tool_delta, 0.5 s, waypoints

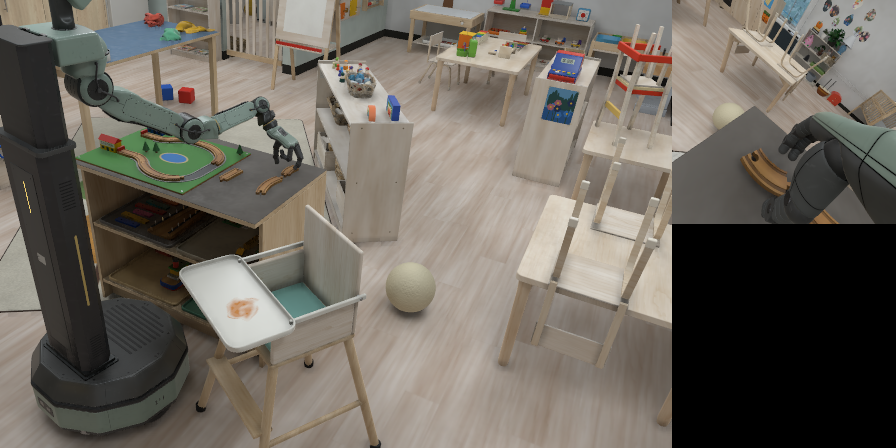R -141 1047 2253, 0 100 0, 93 0 -36, 70, tips 20 11 149, 31 100 150, 8 101 150, -13 48 79. Base. Camera 1095, 3 51 86, 100 -7 0

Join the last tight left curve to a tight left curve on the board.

R504506513500501504499t500501500i500499500m500499500r500501500 B500500500
